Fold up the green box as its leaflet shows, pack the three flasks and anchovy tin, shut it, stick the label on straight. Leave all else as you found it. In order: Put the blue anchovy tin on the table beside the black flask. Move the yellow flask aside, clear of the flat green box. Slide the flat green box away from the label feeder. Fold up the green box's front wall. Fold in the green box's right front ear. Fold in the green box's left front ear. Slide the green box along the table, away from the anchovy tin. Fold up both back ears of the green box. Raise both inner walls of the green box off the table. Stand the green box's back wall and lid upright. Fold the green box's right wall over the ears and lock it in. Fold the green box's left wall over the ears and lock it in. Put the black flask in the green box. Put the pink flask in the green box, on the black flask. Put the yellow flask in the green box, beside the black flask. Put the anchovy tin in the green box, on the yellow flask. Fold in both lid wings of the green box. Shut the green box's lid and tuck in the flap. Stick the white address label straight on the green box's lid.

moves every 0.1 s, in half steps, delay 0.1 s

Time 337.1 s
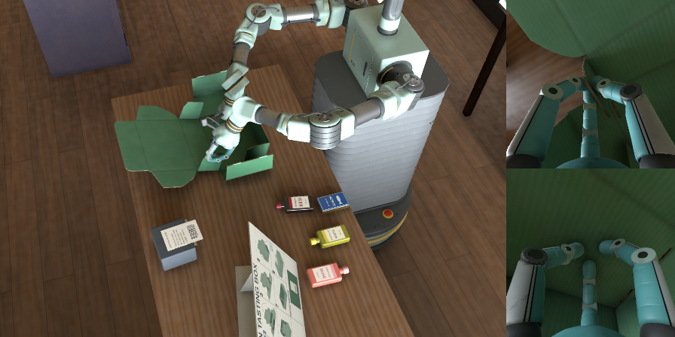C553 R480892594487599495470501595022t500481644i519511646m485506643e506818663 L468875549452586485470500595000t500509647i506496646m495496646e556808523

Rt500497502 L549510518505500484500
Ri499499500 L537512515505500486500i483511488
Rt500496502
Ri501500500m495505503
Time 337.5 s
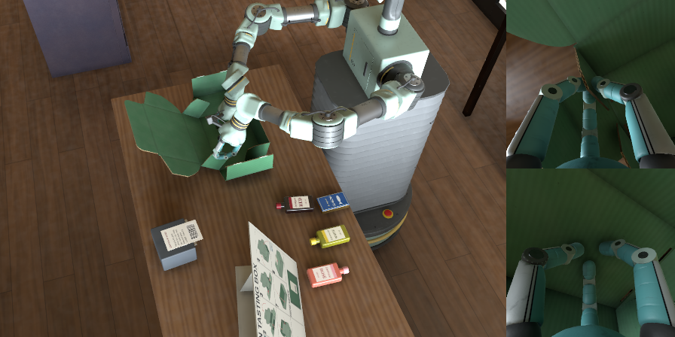C553 R480892594487599495470501595022t500482644i518511645m485507643e506818663 L475875551457589487470500595000t500509647i506495646m496496646e557806522

Ri501500500
hold
hold
R499502510502498502500i499500500m496505503 L518514505500498494500t500475483i474516478m524516478
R499488512502496502500t500497502 L529518508501496492500t500469477i467520468m531520468
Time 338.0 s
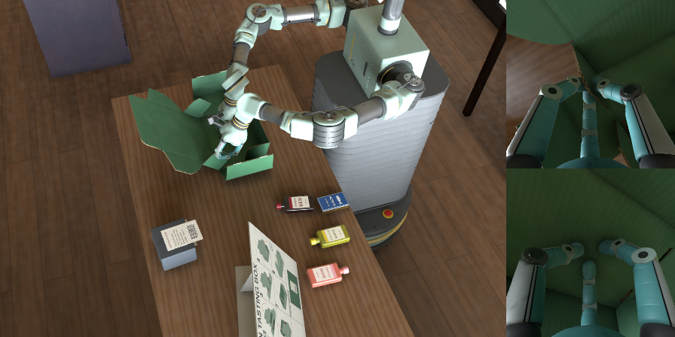C553 R480892594487599495470501595022t500481644i519511646m484507643e507818663 L476875552459590487470500595000t500509647i506495646m496496646e557806521

R499468516 L539520511503496488500t500469477i467520467m532520467
R499450516502496500500 L543524513503494488500
R501430518502496500500t500497501i503501501m497502502 L545526513505496486500i467521467
R498418522 L543528513503496486500
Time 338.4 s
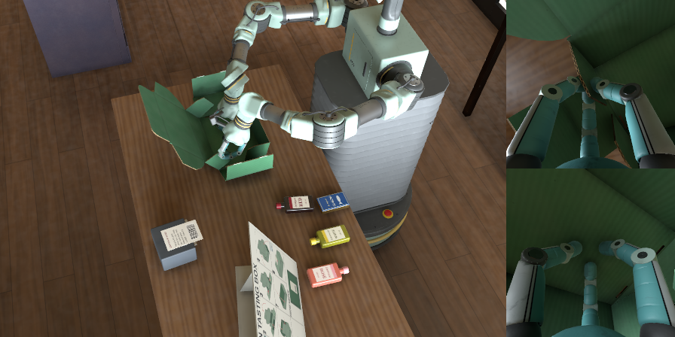C553 R479890595487599495469500595027t500478646i518511646m481511645e506815664 L479876553462591487468500595000t500508646i506495645m497495645e558806521

R496408526500498500500 L537530511503498486500
R494400532500498500500 L531532510503500488500
R491396533 L525532508503500488500
R491398533 L521532508503500490500
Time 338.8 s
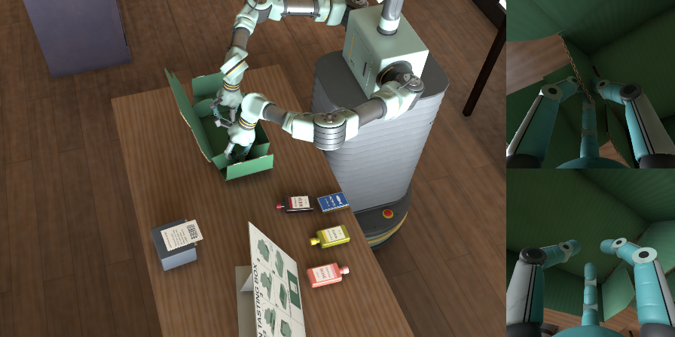C553 R478876599487599495467500594032t500476646i521512646m480512646e507806668 L485879554467594488467500594000t500507646i506495645m497495645e559806520

R492424523
L510520503
R500482506
hold
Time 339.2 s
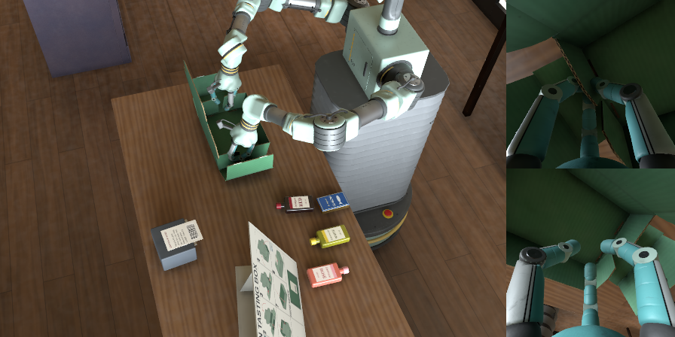C553 R477863603487599495467500594032t500476647i521512647m480512647e508798672 L487882555469595489467500594000t500507646i506495645m497495645e559808520

hold
hold
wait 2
R498500502
hold
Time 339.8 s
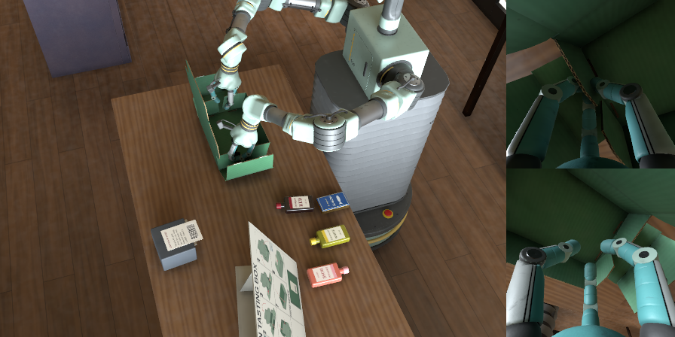C553 R477863603487599496467500594032t500476647i521512647m480512647e509798672 L487882555470595489467500594000t500507646i506495645m497495645e559808520

hold
hold
hold
R489490545484498495500
R475482588469496492500
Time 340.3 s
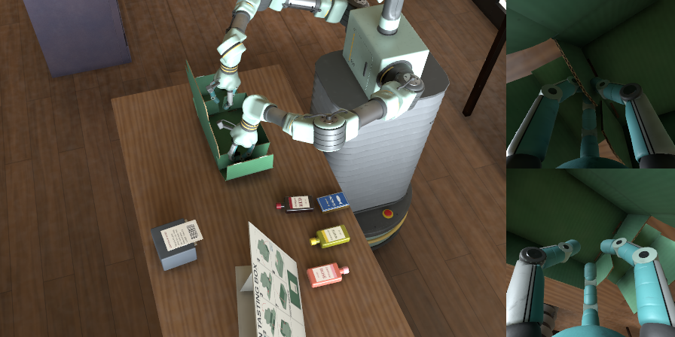C553 R477863603487599495467500594032t500476647i521512647m480512647e508798672 L487882555470595489467500594000t500507646i506495645m497495645e558808520

R464476630455494489500
R461474646451492488500
R459476649451494488500
R455480645451496488500
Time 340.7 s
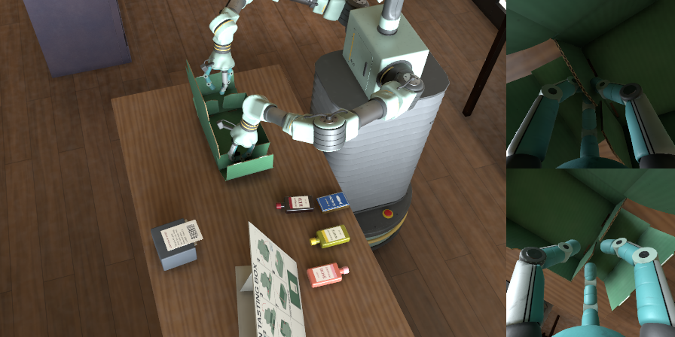C553 R472860621493596473464523591032t500476647i521512647m480512647e508802696 L487882555470595489467500594000t500507646i506495645m497495645e558808520

R452492639453498490500
R448506629455502491500
R447528612455502491500
R447550590457504489500
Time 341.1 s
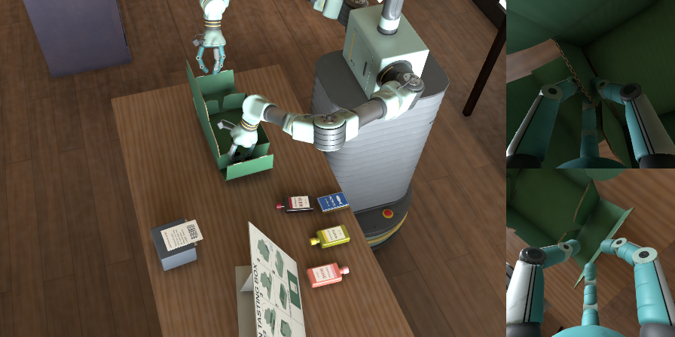C553 R463859644499585447466550580032t500476647i521512647m480512647e515815723 L487882555470595489467500594000t500507646i506495645m497495645e558808520

R451574563457502485500
R457592537457498479500
R465602513460496473500
R470604496464496469500
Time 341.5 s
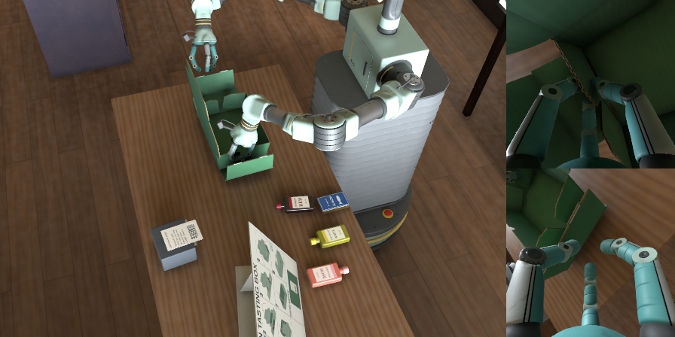C553 R456871652508570429472570566032t500476647i521512647m480512647e515828724 L487882556470595489467500594000t500507646i506495645m497495645e558808520

R479594484470498470500
R484580477476498472500
R490562475480498476500
R496540480
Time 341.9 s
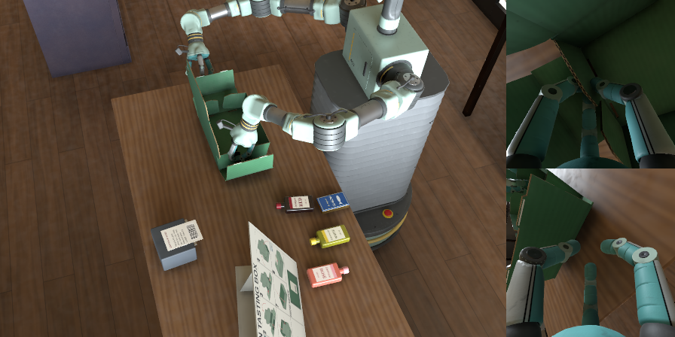C553 R452885649519556419484583554032t500476647i521512647m480512647e510839709 L487882556470595489467500594000t500507646i506495645m497495645e558808520

hold
hold
hold
hold
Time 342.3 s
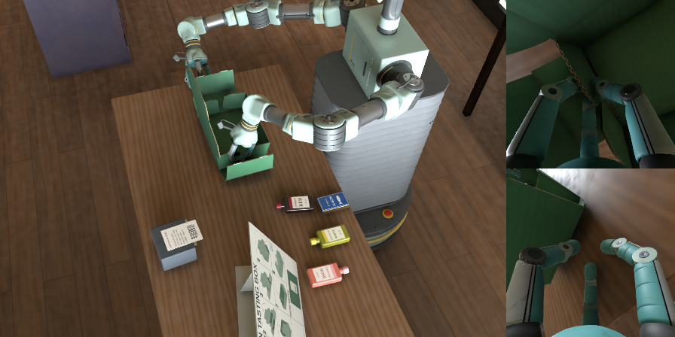C553 R452888648521553418486585551032t500476647i521512647m480512647e509842703 L487882555470595489467500594000t500507646i506495645m497495645e558808520

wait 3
R508494497
R508494495
hold
hold
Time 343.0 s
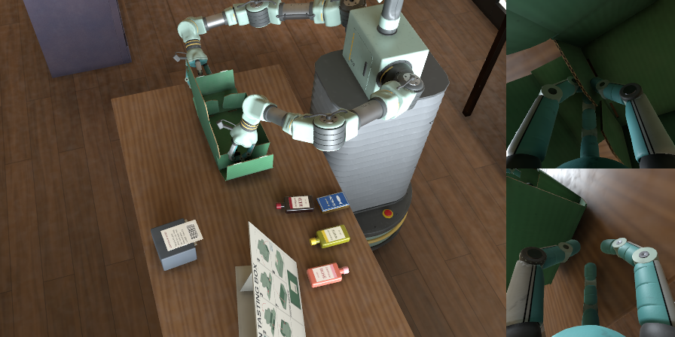C553 R452888647521553418486585551032t500476647i521512647m480512647e509841703 L487882555470595489467500594000t500507646i506495645m497495645e558808520

hold
R507496484
R510496469
R512494453
R514494449
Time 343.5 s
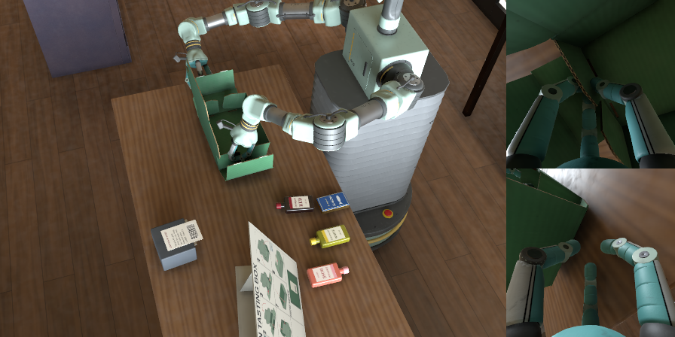C553 R453887645521553418486585551032t500476647i521512647m480512647e509842704 L487882555470595489467500594000t500507646i506495645m497495645e558808520

R512486451
R513480457
R513468463502500506500
R515462465503500512500
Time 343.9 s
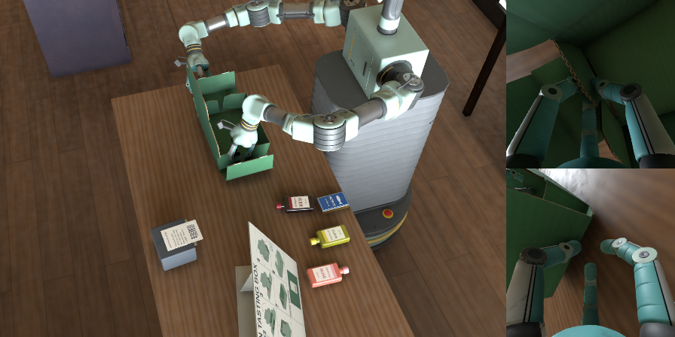C553 R454886639521553418486585551031t500477646i521512647m480512647e509841705 L487882555470595489467500594000t500507646i506495645m496495645e558808520

R516458467503498520500t500498501
R518456467502498526500
R519458465498496532500
R521462463495496534500t500497501
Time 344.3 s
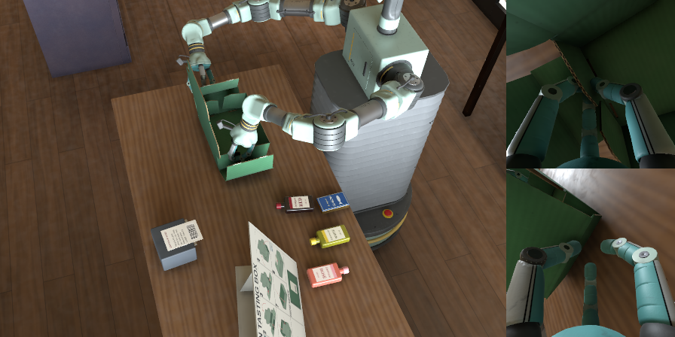C553 R456881634517556419479583552031t500477646i521512647m480512647e510839710 L487882555470595489466500594000t500507646i506495645m496495645e558808520

R523468460491496533500
R523474456491496533500
R524482454492496529500t500497501
R522486453492496525500
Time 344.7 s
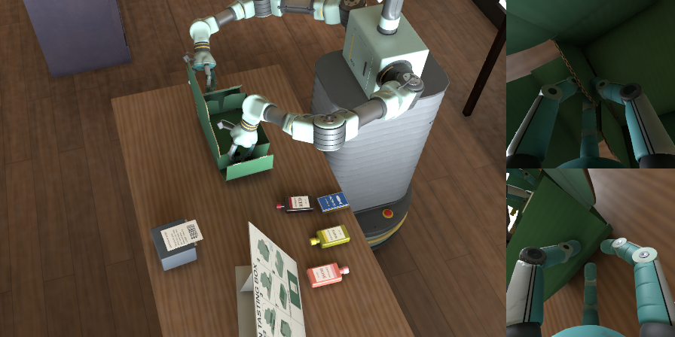C553 R458875628508555417464579549031t500476646i521512647m480512647e512839716 L487882555470595489466500594000t500507646i506495645m496495645e558808520

R522494453495496518500t500498501
R519498457495496512500t500501500
R514500469i499501500
R509500481
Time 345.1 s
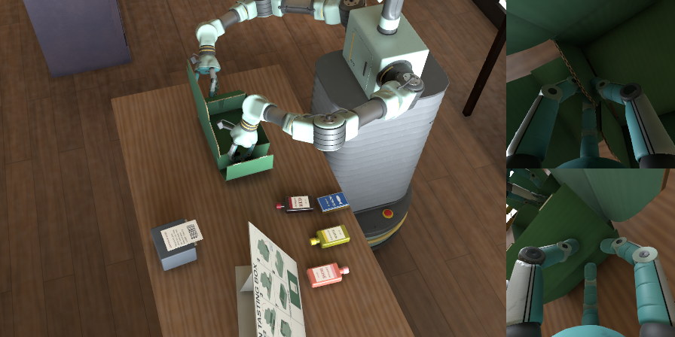C553 R461874621504553415453576546033t500474647i522511646m480512647e513840717 L487882555470595489466500594000t500507646i506495645m496495645e558808520

hold
hold
hold
hold
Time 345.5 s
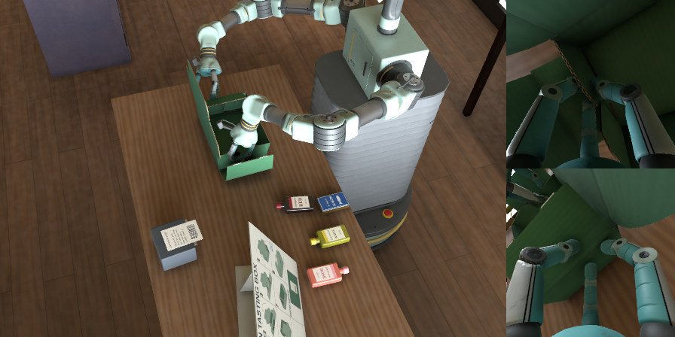C553 R462874619504553415452576545032t500475647i521512646m480512646e513841716 L487882555470595489466500594000t500507646i506495645m496495645e558808520

R504502494511504509500t500495499i505503500m493504500
R507504490523510516500m492504500
R509508489530514522500t500495500e492452501
R511508487534516523500m498501500e490442497
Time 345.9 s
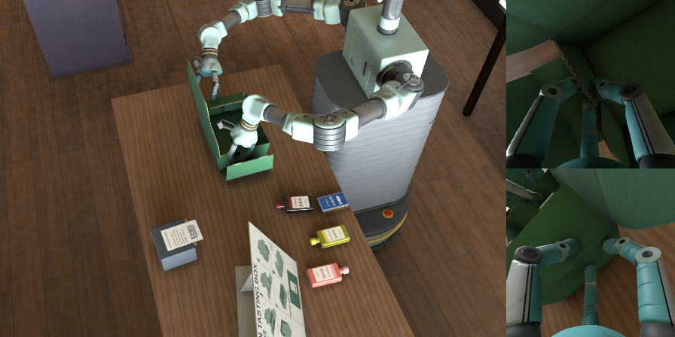C553 R462875618499558419450570551041t500472646i524514646m475515646e513839716 L487882555470595489466500594000t500507646i506495645m496495645e558808520

R509510489537516521500t500497501
R509512489539518519500
R507514488539518517500
R505514488539520515500
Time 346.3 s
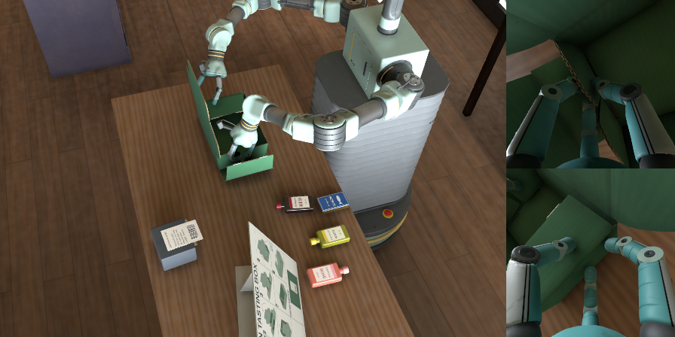C553 R463876617485571432448554567045t500468647i525515646m474515646e511830716 L487882555470595489466500594000t500507646i506495645m497495645e558808520

R505520488541520513500t500501500
R503520490541522511500t500502500
R503522490541522509500
R501526492544522507500t500505499i495496498m505497499
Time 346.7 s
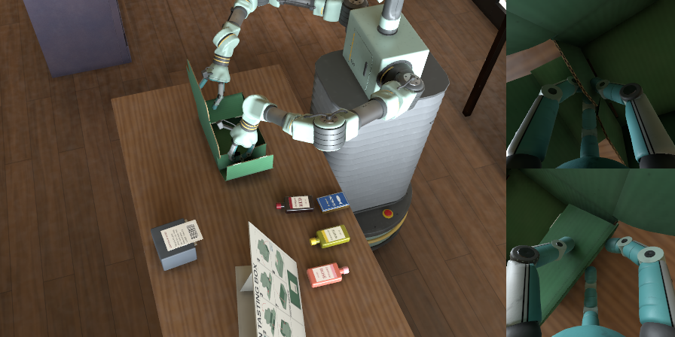C553 R463879616474582449453535581046t500468647i525515646m474515646e509821710 L487882555470595489467500594000t500507646i506495645m497495645e558808520

R500532494544520507500t500506499i493495498m507496498
R500534494544520505500t500506498
R502536494542518503500
R502540494540518503500t500504499i497497499
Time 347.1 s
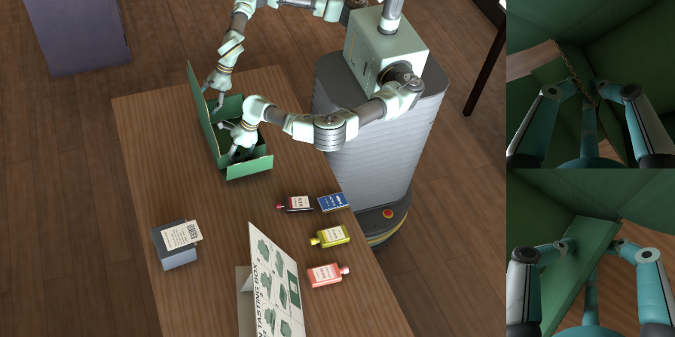C553 R463884615466590474462512592035t500471645i520513645m480513644e506813695 L487882555470595489467500594000t500507646i506495645m497495645e558808520

R502544496536514503500t500506499i495496498m503496499
R502546496530512502500t500504500i497497499m501497500
R502534498522508500500t500502500i499497500m500498500
Ri501498501m497499501
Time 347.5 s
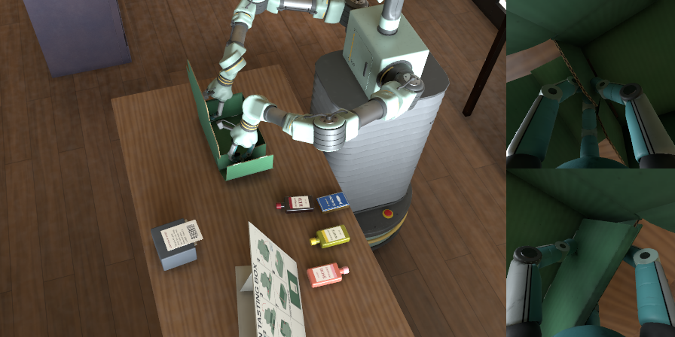C553 R463889615463593491468497595032t500472646i518513644m482513644e505812686 L487882555470595489467500594000t500507646i506495645m497495645e558808520

R502516502506502498500t500502500i503498501m496498501
Rt500502500m496499502
Ri503498500m496499501
Rt500502500
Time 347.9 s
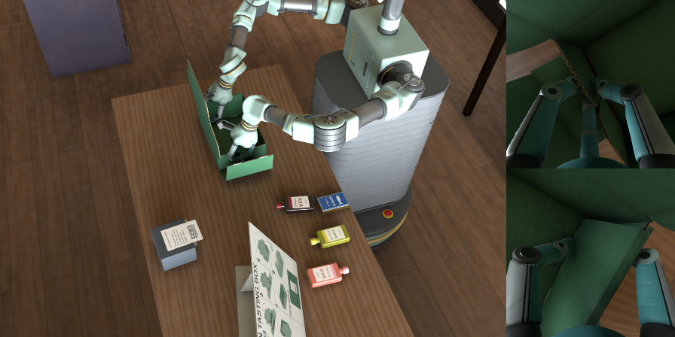C553 R463890615464593494469494595037t500470646i520514646m480514646e505812682 L487882555470595489467500594000t500507646i506495645m497495645e558808520

R502506502t500509498i493494497m507494497
R502504502t500516494i484489492m516489491
R502502502t500517494i484488492m517489492
Rt500519493i486488492m514489492
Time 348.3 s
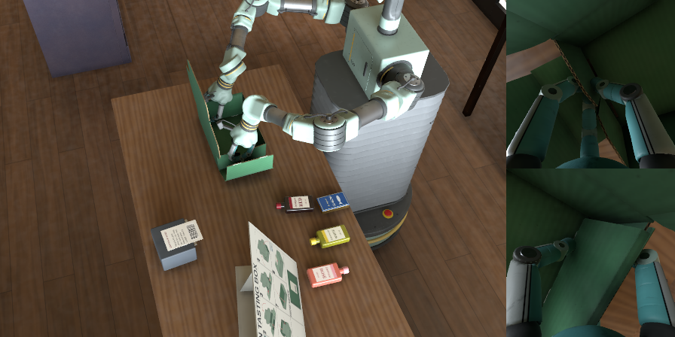C553 R463891615464593494469494595031t500471646i515513644m484513644e505812682 L487882555470595489467500594000t500507646i506495645m497495645e558808520

R502502502t500519493i490488494m509489495
Rt500520492i491488494m507488495
Rt500521492i490487493m508488494
Rt500521491i490486492m509487493
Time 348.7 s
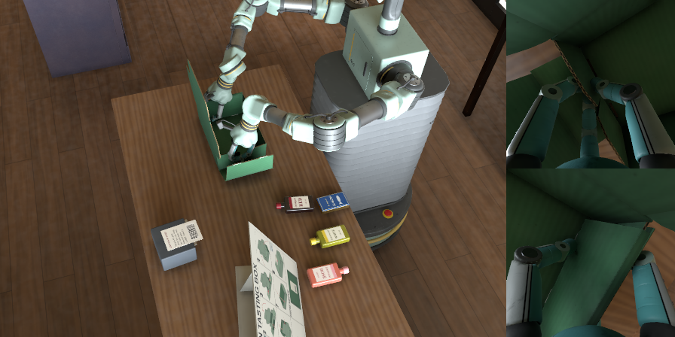C553 R463891615464593494469494595025t500472646i512512643m488512643e505812682 L487882555470595489467500594000t500507646i506495645m497495645e558808520

Rt500521491i489485492m510486493
R502500500498500498500t500522490i487484490m512485491
R502498500492496497500t500521490i487484490m512485491
R502496500484494495500t500520491i487484490m513485491
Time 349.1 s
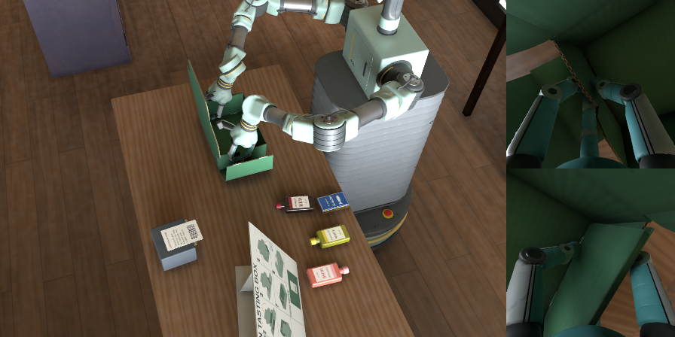C553 R463891616464593494470494595013t500480644i508509641m492509641e505812682 L487883555470595489467500594000t500507646i506495645m497495645e558808520

R502494500481492493500t500519491i488485491m512486491
R500494502479492492500t500517492i487488491m513489491
R500494502479490492500t500518490i486487489m514488489
R500494502481492493500t500520489i485486488m519488486
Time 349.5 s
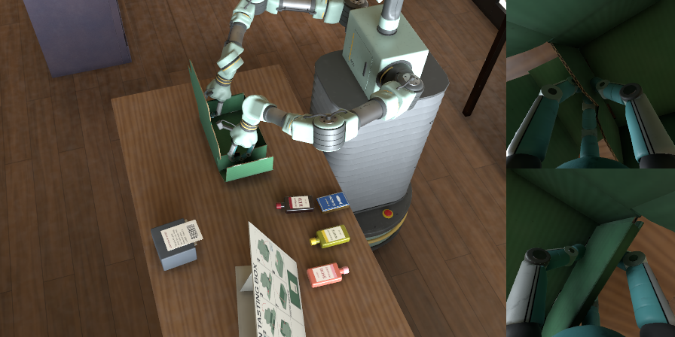C553 R463891616468593484466504594004t500485644i505505641m494505641e505815688 L487883555470595489466500594000t500507646i506494645m496495645e558808520

R502494502482492495500t500522488i484485487m520487485
Rt500521488i485486488m518488486
R502494500492496497500t500523486i479486482m520486483
Rt500518489i484489487m515490488
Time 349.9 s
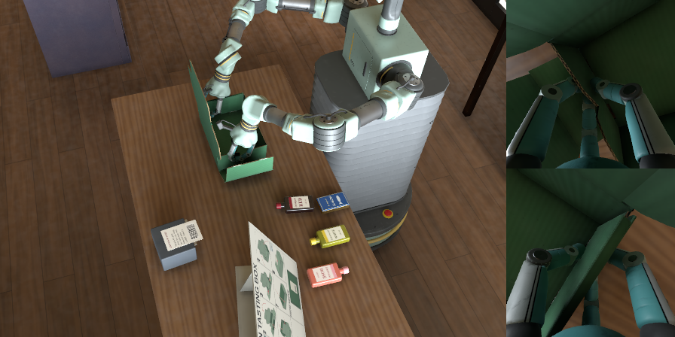C553 R463891616471592475463513592004t500484645i505505641m495505641e505817694 L487883555470595489466500594000t500507646i506494645m496495645e558808520

Rt500521488i482487485m518488486
Rt500523485i479486481m521486482
Rt500526483i476484478m523485479
hold
Rt500525484i477485480m522485481
Rt500519489i483488487m516489488
R502498500t500519490i484488488
R502498500502502506500
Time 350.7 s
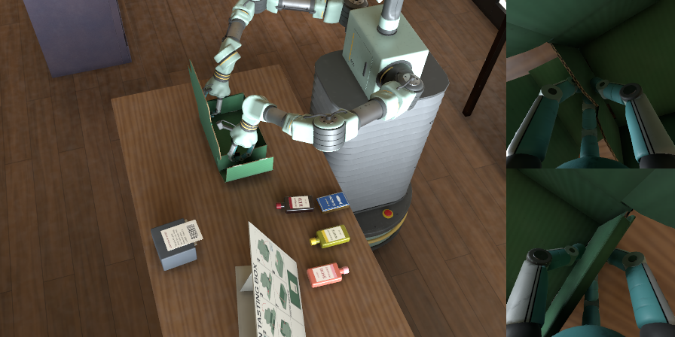C553 R463890616472592474462514592004t500485644i505505641m494505641e505818694 L487883555470595489466500594000t500507646i505494645m496495645e558808520

R502500498507506511500
R502502498511508515500t500519489
R500502498511508517500
R500502498511508519500i484488487
